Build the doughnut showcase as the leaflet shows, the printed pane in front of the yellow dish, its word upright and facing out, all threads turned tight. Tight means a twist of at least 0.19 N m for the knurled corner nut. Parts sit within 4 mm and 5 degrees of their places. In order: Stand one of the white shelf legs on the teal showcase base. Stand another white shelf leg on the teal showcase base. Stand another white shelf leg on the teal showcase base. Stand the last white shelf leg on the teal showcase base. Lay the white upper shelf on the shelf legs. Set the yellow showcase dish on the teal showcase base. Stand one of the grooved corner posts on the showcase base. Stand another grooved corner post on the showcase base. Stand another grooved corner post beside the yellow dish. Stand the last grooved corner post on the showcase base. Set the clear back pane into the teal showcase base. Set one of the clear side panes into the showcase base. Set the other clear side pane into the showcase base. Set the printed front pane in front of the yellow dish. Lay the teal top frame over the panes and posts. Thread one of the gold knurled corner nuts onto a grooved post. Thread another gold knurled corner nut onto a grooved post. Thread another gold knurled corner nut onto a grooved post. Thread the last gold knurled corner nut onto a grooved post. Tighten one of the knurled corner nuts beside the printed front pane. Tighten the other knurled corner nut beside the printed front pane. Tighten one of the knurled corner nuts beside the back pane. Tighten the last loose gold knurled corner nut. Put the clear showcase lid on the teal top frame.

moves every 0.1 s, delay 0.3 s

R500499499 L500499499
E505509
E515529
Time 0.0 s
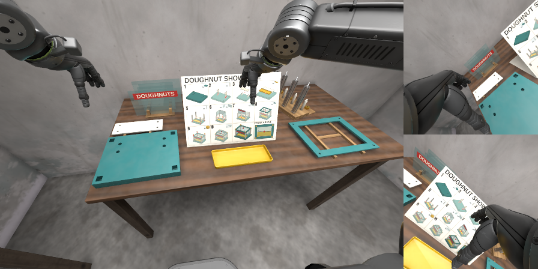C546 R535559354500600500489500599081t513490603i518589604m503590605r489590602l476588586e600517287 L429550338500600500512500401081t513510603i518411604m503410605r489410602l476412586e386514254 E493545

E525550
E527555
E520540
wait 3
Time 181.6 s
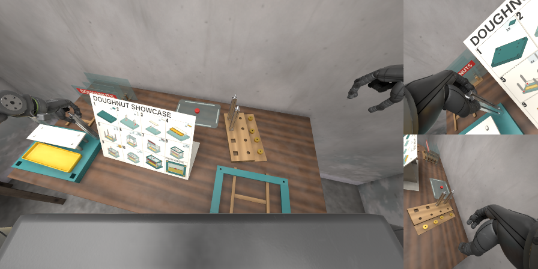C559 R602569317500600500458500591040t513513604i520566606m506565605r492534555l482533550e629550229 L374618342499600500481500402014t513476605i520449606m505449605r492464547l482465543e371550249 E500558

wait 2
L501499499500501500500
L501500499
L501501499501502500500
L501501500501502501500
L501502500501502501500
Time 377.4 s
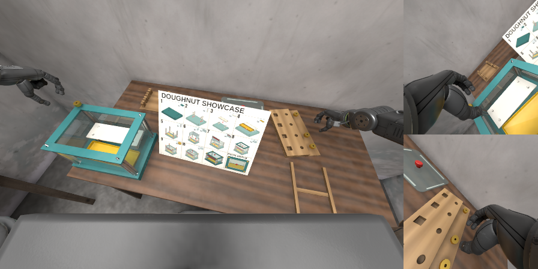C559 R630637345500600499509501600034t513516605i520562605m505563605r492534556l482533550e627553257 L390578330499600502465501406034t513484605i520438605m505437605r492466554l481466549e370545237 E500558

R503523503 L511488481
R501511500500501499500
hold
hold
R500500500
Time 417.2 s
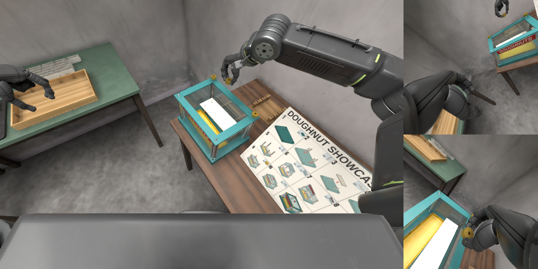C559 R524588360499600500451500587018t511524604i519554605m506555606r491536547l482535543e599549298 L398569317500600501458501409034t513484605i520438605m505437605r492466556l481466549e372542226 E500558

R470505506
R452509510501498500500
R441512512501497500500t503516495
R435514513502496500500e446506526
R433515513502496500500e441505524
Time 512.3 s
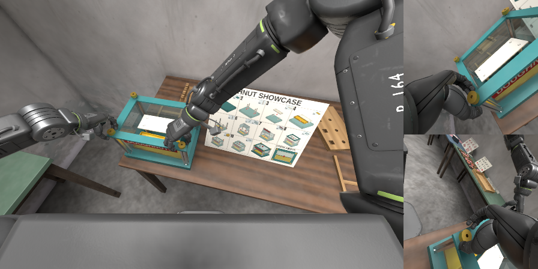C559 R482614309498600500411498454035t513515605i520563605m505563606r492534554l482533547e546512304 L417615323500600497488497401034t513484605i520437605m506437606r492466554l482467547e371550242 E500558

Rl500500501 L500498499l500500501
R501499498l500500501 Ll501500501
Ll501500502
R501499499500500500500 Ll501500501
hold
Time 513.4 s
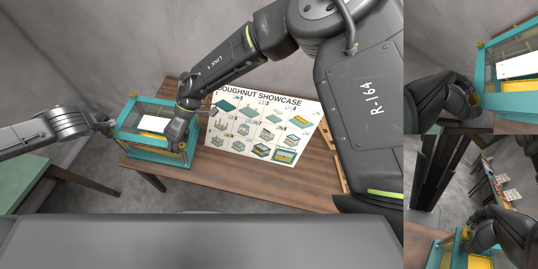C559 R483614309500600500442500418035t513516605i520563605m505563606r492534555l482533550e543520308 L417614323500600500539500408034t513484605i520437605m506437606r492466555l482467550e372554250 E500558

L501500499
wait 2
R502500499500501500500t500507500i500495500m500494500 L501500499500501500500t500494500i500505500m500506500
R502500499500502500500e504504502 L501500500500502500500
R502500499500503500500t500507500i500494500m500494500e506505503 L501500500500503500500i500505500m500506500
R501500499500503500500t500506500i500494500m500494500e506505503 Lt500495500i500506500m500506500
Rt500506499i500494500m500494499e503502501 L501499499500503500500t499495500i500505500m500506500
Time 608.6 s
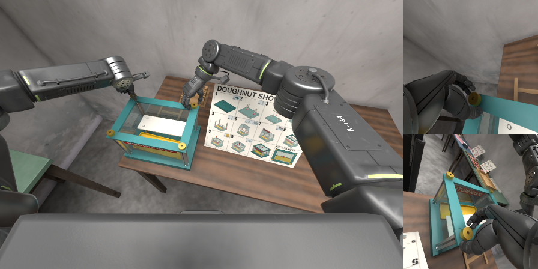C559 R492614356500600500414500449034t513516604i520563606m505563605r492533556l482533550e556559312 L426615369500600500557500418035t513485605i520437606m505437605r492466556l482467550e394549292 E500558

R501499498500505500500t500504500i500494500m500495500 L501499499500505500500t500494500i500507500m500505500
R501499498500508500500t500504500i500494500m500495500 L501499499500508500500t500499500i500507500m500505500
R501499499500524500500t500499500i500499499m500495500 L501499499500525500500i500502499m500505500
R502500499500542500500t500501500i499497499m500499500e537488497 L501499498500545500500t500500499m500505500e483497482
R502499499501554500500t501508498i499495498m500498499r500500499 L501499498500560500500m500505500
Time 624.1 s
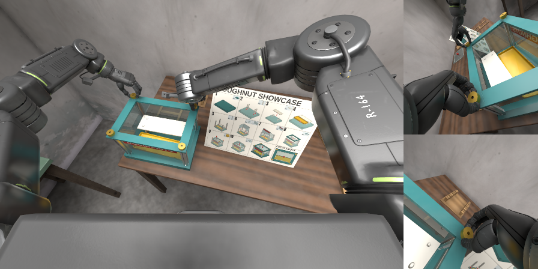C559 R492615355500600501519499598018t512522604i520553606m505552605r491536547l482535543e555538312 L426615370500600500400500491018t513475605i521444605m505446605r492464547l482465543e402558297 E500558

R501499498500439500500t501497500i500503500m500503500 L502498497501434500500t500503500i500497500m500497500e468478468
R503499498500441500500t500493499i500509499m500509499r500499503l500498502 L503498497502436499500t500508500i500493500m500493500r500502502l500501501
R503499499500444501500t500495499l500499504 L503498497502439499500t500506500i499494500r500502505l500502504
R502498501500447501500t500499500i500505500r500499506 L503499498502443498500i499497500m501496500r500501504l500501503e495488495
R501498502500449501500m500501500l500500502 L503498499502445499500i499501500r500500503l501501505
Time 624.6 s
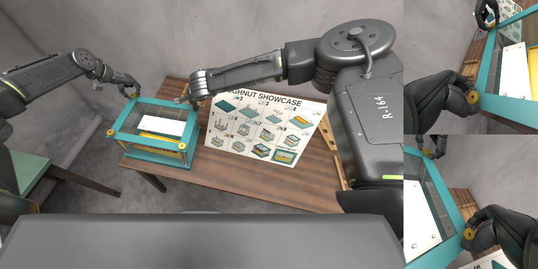C559 R492615355501600499465501594024t512519605i520556606m506556606r492535547l482535543e566539312 L426615370498600498423497436024t512478605i521441605m505443605r492464547l482465543e390554287 E500558

R500498502501450502500l500500501 L502498500502445499500r500500502
R500498500500447502500r500500503l500500501 L502498500502442500500i500501500l500501503
R502499499500442502500r500500502e490549502 L501498500502436501500r500500502e522500527
R502499498499436502500l500500501 L502498500502443501500l500500501
R501499498499433502500l500500501 L501498500502462501500r500500502
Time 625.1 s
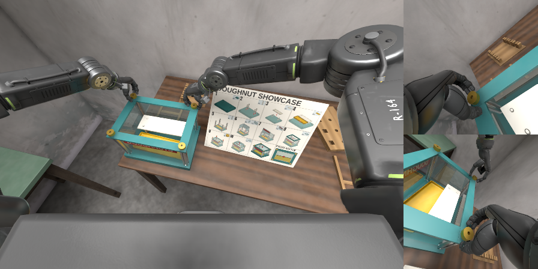C559 R492615355503600500410502544035t512516605i520563606m505563605r492533553l482533547e572542311 L426615369500600498494498400035t512484605i520437606m506437605r492466552l482467548e387548284 E500558

R500499497499443502500l500500501
R499499496500464501500l501500501 L499499498500494501500l500500501
R499499496500483500500l501499502 Lr500500501
Rl500500501
Rl500500501
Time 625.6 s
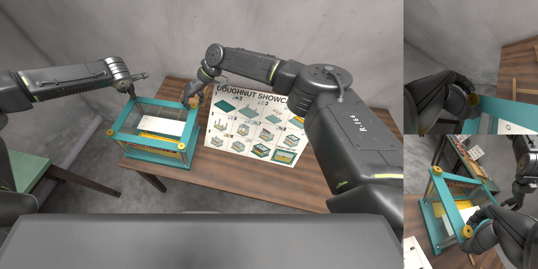C559 R492615356501600500405501469034t512516605i520563606m505563605r492533555l481534548e560558312 L426615369500600501555500417035t512484605i520437606m506437605r492466554l482467549e393548291 E500558

hold
hold
hold
R501500498500501500500t500505500i500493499m500495500 L501500499t500494500i500506500m500505500
R501500498500502500500 L502500499500501500500
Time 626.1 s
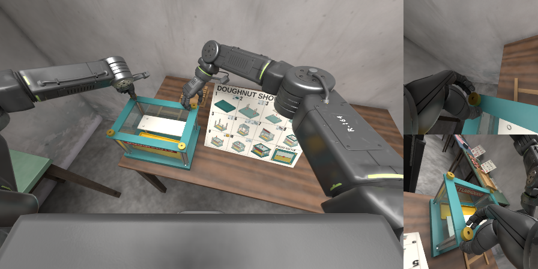C559 R492615355500600500414500448034t512516605i520563606m505563605r492533555l482533550e556559313 L426614369500600501557501418035t512484605i520437606m506437605r492466555l482467550e394548292 E500558

Rt500505500i500493500 L502500499500502500500t500494500i500506500m500505500
R501500499501502500500t500505500i500495500m500495500 L501499499500503500500t500494500i500506500m500505500
R501500499501502500500t500505500i500495500 Lt500495500i500506500m500505500
R501499498500503500500t500499500i500498500m500495500 L501499499500502500500t500500499i500504500m500505500
R501499498500503500500i500499500m500495500 L501499499500502500500t501493498i500504499m500502499
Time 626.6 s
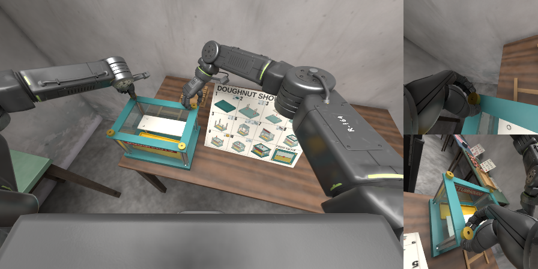C559 R492615355500600500414500450024t512520605i520556605m505558605r492533555l482533550e556559312 L426615369500600500557500418024t512479605i520443606m506442605r492466555l482467550e394549292 E500558

Rm500495500 L501500499500502500500t502482494i499507497m499506497r500500498l501500498
R501500499500502500500t501509498i499496499m500499499e500497499 L501499499500503500500t503472490i498511496m499509496
R501499499500502500500t502519495i499492497m499496497r500500498l500500498 Lt503471489i498513495m499512495r500500497
R501499498500502500500t502517496i499493498m500497498l501500498 L501499498500502500500t503473489l500500498
R501499498500504500500t502517496i499492498m500495498r500500497 L501499498500503500500r500500498
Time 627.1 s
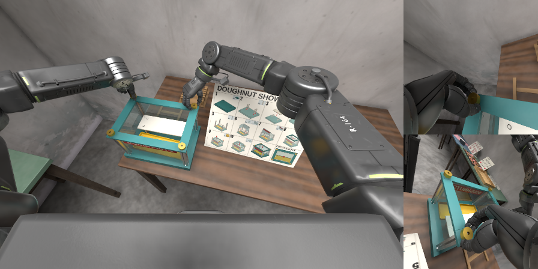C559 R492615355501600500412501453021t512519605i520554606m506552606r492533555l482533550e558559312 L426615370500600500554500416019t513477605i520446606m505445605r492466555l482467550e394549291 E500558

R501499498500510500500t503518494i498490497m500493497l501500498 L501499499500510500500t502474489r500500498l500500498e497497498
R501499498500518500500t503519494r500500498 L501499499500518500500r500500498l501500498
R501499498500524501500i498489496r500500498l500500498 L501499499500524500500
R501499498500527501500t504520494m499492497r500500498l500500498 L500499499500527500500r500500498l500500498
R501499498501528501500t505523492i498488496m499491496r500500498 L500499499500528500500
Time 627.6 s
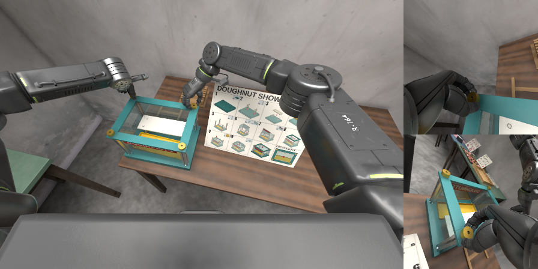C559 R492615355501600500410501457018t511523604i521553606m506553605r492533553l483533547e559558312 L426615369500600500549500413016t513475604i521447605m505445605r492466552l482467547e393549291 E500558

R501499498501529500500t506526490i497487495m499490495r500500498l500500498e520489498 L500499499501529500500
R501499498500533500500t506527490i497486495m500489495r500501498 L500499499500533500500m500513494r499499498l500499499
R501499499500538501500l500501499e514472499 L501499499500539500500e494497494
R500499499500542501500m500490496l500501499 L501499499500543500500
R500499498500543501500 L500499499500544499500
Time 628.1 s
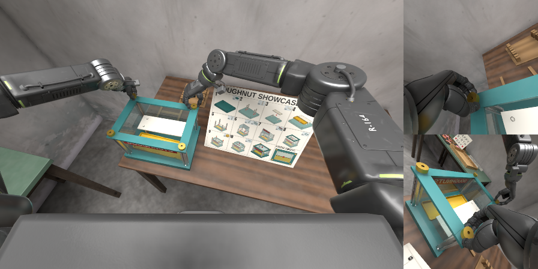C559 R492615355501600500400501493017t511523604i520553605m505552604r492533550l482533545e569556311 L426615369500600500515500401016t513475604i521447605m505445605r492466549l482467544e389548286 E500558

R500499497500543501500r500501499l500501499e490457499 L499499499500544499500
R500499497500543501500 L499499500500545499500m500512495r500499499l500499499
R500499497500544500500 L500499500501546499500
R500499498501544500500 L502498499501546499500
R500499498501545500500r499501499 L502498499501546499500
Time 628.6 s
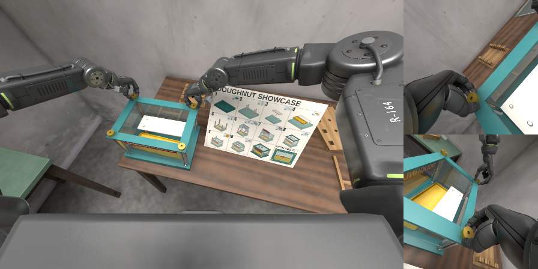C559 R492616355501600500412501548017t511523604i520553605m505552604r492534548l482535543e571541311 L426616369499600499458499409016t513475604i521447605m505445605r491465548l482466544e387549284 E500558

R499499499501545500500 L502498499500546499500e527514527
R499499499501545500500e475502504 L502499499500546499500t500474489i497513495r500499500
R499499499501545500500 L503498499500544499500
R499499499501544500500e465502504 L503498499500532499500
R499499499501542499500
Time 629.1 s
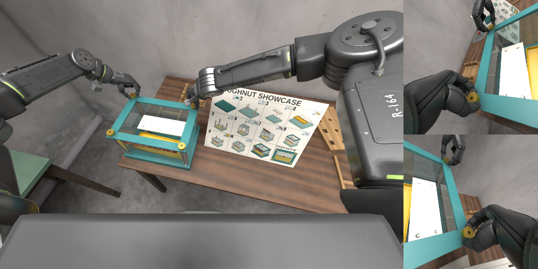C559 R492615355500600499456501590017t510524604i519553605m505553605r491536547l482535543e566537311 L426615370499600500412499452017t514475604i521447605m505445605r491465547l482465543e392556289 E500558

R499499498501531499500
L503498498499502500500
hold
Rt508526490
Lt499474489
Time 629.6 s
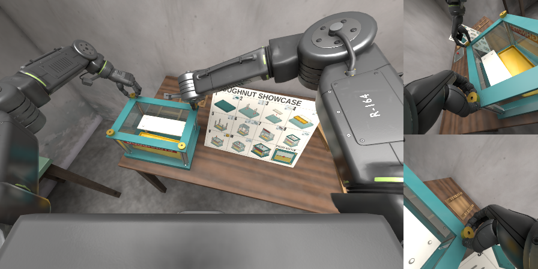C559 R492615355500600500513500599017t510524604i519553605m505553605r491536547l482535543e555537313 L426615370500600501400500491017t514475604i520447605m505446605r492464547l482465543e401558297 E500558

hold
L501499498500500500500
hold
hold
hold
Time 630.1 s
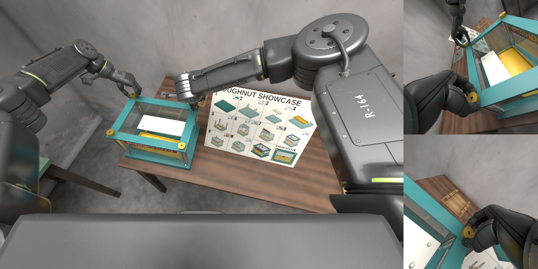C559 R492615355500600501519499598017t511524604i519553606m505553605r491536547l482535543e554538313 L426615370500600500400500491017t513475604i520447605m505446605r492464547l482465543e401558297 E500558

R499499499499499500500t504516495i499490497m500493497 L501498499499498500500t499484495i499508498m500507497
R499498500499494500500t501503500i500498500m500499500 L502498499499493500500t500497500i500501500m500501500
R499499500499476500500t500499500i500501500m500501500e519505500 L501498499499474500500t500501500i500499500m500499500
R500499500500457500500t500499500i500502500m500502500 L501498498500454501500t500501500i499499500m500499500
R501499499500444500500t500499500i500502500m500502500 L501499498500439501500t500501500i499498500m500498500
R502498498500439500500t500499500i500503500m500502500 L502498497501434500500t500502500i499498500m500498500e468477469
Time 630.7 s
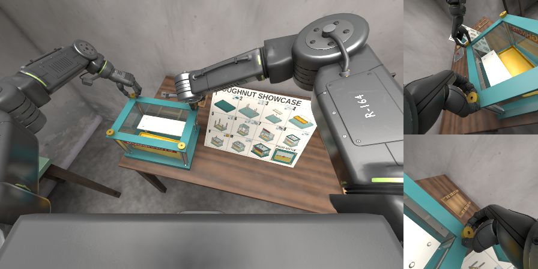C559 R492615355500600500518500598018t511523605i520554606m505553605r491536547l482535543e554538313 L426615370500600500401500489018t513476605i521446605m505445605r492464547l482465543e401558297 E500558

R502498498500441501500t500494500i500507500m500507500r500500501l500499502 L503498497501436499500t500507499i500494499m500493499r500501502l500501502
R502499499500445501500t501494500m500508500r500499503l500499503 L503498497502440498500i500492500m500494500r500502503l500501503
R502498501500448501500t501496500m500505500r500498506l501498505 L503499497502444498500t500505500i500495500m500496500r500502505l500502505e496487495
R502498502501450501500l500500503 L503498498502446498500t500502500r500501503
R501498502501451502500r500500503l500500503 L502498500502446499500l500500502
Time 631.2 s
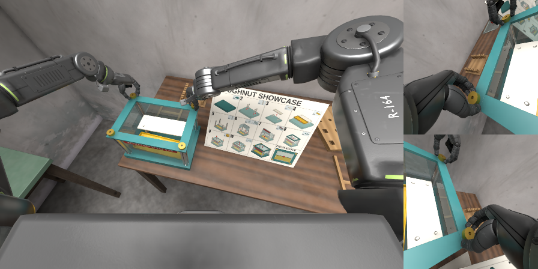C559 R492615355502600499450502587026t511520605i520558606m505557605r491536547l482535543e567538311 L426615370497600499436497423026t513480605i520442605m505441605r492464547l482465543e388551285 E500558

R501499501500448502500t501500500r500501503l500500501e506553501 L502497501502443500500r500500502l501500501
R501499500499442502500r500500502l500500501e489551503 L502498501501437501500l501500501e522501527
R501499499499437501500l501500501 L502498500501442501500l501501502
R500499498500433502500r500500501 L501498500501459501500r500500502l500500501e522498523
R500499497500442502500r500500501 Ll500500501
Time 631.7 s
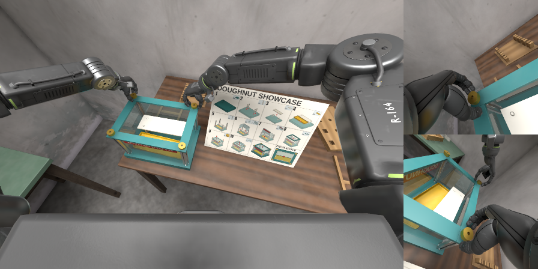C559 R492615356502600500405502533034t512515605i520562606m505563605r491534553l481534548e573546311 L426615369500600499508499400035t513484604i520437605m505437605r492466552l482467548e388548286 E500558

R499499496500461502500 L499499498r500500502
Rl500499501
R501499497
L502499498500500501500
hold
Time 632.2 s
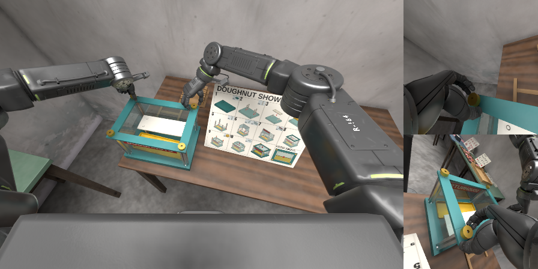C559 R492615355500600500411500453034t513515605i520563606m505563605r491534555l482534549e558559312 L426615369500600500557500418035t513484604i520437605m505437605r492466555l482467550e395548292 E500558

hold
R501500499500501499500t500503500i500496500m500498500 L501500499500501500500t500498500i500503500m500502500
R501500498500502499500t500506500i500493500m500495500 L501500499t500496500i500505500m500505500
Rt500506500 L501500499500502500500t500496500i500505500
R502500498500502500500t500506500i500493500m500495500 L501499499500502500500t500496500i500506500m500505500
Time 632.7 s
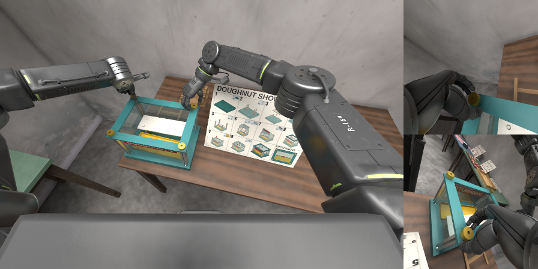C559 R492615355500600500414500448034t513515605i520563606m505563605r491534555l482533550e556559313 L426615369500600500558500418035t513484604i520437605m505437605r492466556l482467550e395548292 E500558

R501499499500503500500t500506500i500493500m500495500 L501499499500502500500t500496500i500506500m500505500
Rt500500499m500495500 L501499499500502500500i500506500m500505500
R501499499500503500500i500498499m500495500 L501499499500503500500t500496500i500506500m500505500
Rm500494500 Lt500501500i500501499m500505500
R502500498500502500500t500503500i499495499m500499500 L501499499500503500500t500499500i499503499m500501500
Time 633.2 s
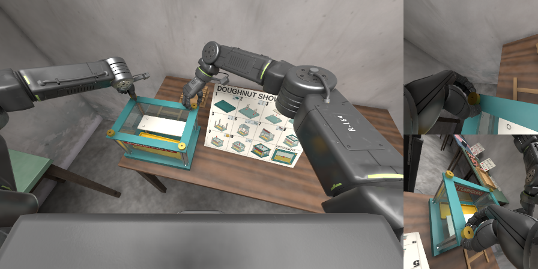C559 R492615355501600500413500451021t513521605i520555606m505556605r491534555l482533550e557559313 L426615369500600500556500417023t513480604i520444606m505443605r492466556l482467550e394548292 E500558

R501499498500502500500t501514498i499491498m500496498r500500499l501500499 Lt501488497i499507498m500504498r500500499l500500499
R501499498500503500500t502522494i498488497m500493496r500500497l501500498 L501499499500502500500t502478493i498511497m499507496r500500497l500500498
R501499498501504501500t502522493m500492496 L501499499500504500500t502479494l501500498
R501499498501510501500t502523493i498487496m500491496l501500498 L501499499500510500500i498511497m500508497l501499498
R501499499500518500500t502522493r500500498l501500498 L501499499500518500500i498512496r500500498l501499498
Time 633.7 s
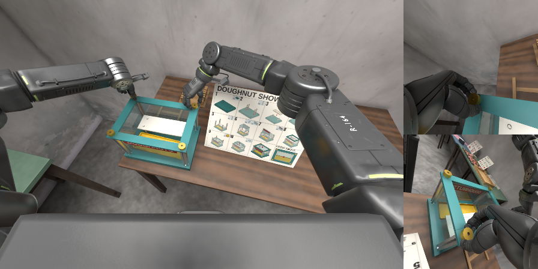C559 R492615355501600500411501454020t512520605i520552606m505552606r491534555l482533550e558559312 L426615369500600500553500415020t513479605i520447605m505447605r492466555l482467550e394548291 E500558

R501499499500524500500r500500498e523493497 L501499498500524500500t501480494r500500498
R501499499500527500500m499490496r500500498l500500498 L501499498500527500500t501480493r500500498l500500498
R502499498500527501500t505524492i496487495m499489495r500500498l500500498 L501499498501528500500
R502499498500528501500t506526491m499488494r500500498 L501499499501529500500t502477492i498514495m499509496r500500498l500500498
R502499498500533501500r500500498l500501498e518481498 L501499499500533500500t503475491i498515495m499511495r500500498e492496492
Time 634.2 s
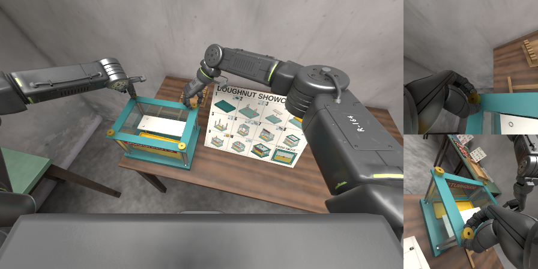C559 R492615355501600500406501466017t511521605i521550606m506552605r492534552l483533547e563558312 L426615370500600500541500409018t513478604i520447606m505448605r492466552l483466547e392548289 E500558

R501499499501538500500t506527490i497486494m499487494r500501498 L501499498499538500500t503474490i498516494r500500498l500500498
R501499499500542500500t506529489i497485494 L501499498500542500500r500499498l500499499
R501499498500543500500r500501499l500501499 L500499498500544500500l500499499
R501499497500544501500r500501499e488456499 L500499499501545500500
R501499497500544501500 L500499500501546500500
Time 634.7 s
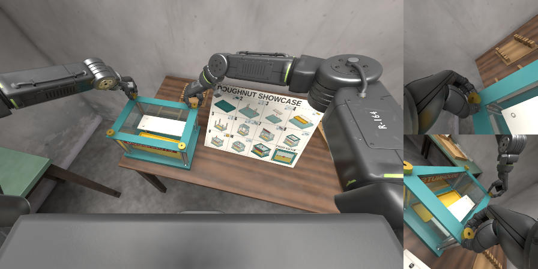C559 R492615355501600500401501513017t511521605i520550606m505552605r492534549l482534544e572551311 L426615369499600499495499400017t512477604i521447606m505448605r492466549l482466544e388547285 E500558

R501499498500544501500 L501499500501546499500r499499499
R500499499500544501500 L502499499500546499500
R500499499501545501500 L502499499500546499500e520517520
R500499499501545501500 L502499499500546499500
R500499499501545500500e484517505 L502499499500547499500
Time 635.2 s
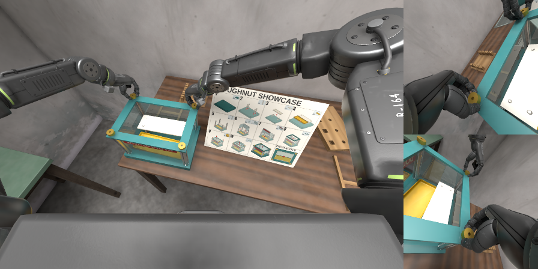C559 R492615355501600499426501567017t512522605i519551606m504552605r492535548l482535543e569535311 L426615370499600500437499422016t512477604i522448606m505449605r492465547l482465543e388551285 E500558

R500499499501545500500 L502499498500544500500
R501499499500545499500 L502498498501532500500
R501499498500543500500r500501499e467507504
R501499497500531499500
R500499497500518499500
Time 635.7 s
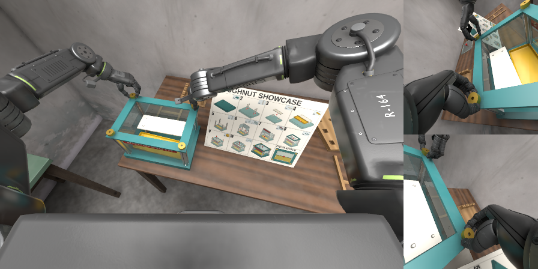C559 R492615355500600500479500598017t512522605i519551606m504552605r492535548l482535543e563538312 L426615370500600500403500476016t512477604i522448606m505449605r491464547l482465543e398557294 E500558

hold
R501499498
Lt505474490i496516494r500499500
hold
hold
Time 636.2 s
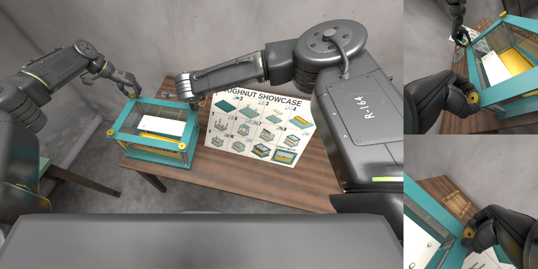C559 R492615355500600501518499598017t512522605i519551606m504552605r492536547l482535543e555540313 L426615370500600500400500491016t512477604i522448606m505449605r491464547l482465543e402558297 E500558

hold
L501498497
Rt503528489
hold
hold
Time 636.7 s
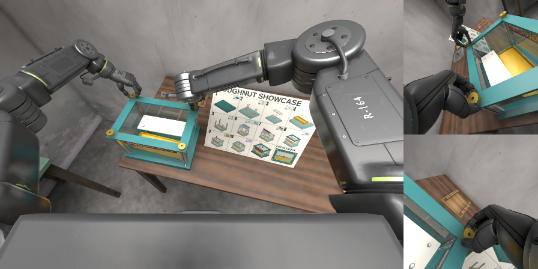C559 R492615355501600500519500598017t512522605i519551606m504552605r492536547l482535543e555540313 L426615370500600500400500491017t513477604i521447606m505449605r491464547l482465543e402558297 E500558

hold
R501498498500499501500t502515496i500492497m500493497 L502498498500499500500t502486496i498509497m500505498
R501498498500494501500t501500500i500499500m500499500 L502497498500494500500t500499500i500501500m500501500
R501498498500476501500t500499500i500501500m500501500 L501498498500474501500t500501500i500499500m500499500
R501499498500457500500t500498500i499501500m500501500e535504497 L500498498500453501500t500501500i500498500m500498500e466488471
R501499498500444500500t500499500i499502500m500502500 L500498497500438501500t501501500i500498500m500498500
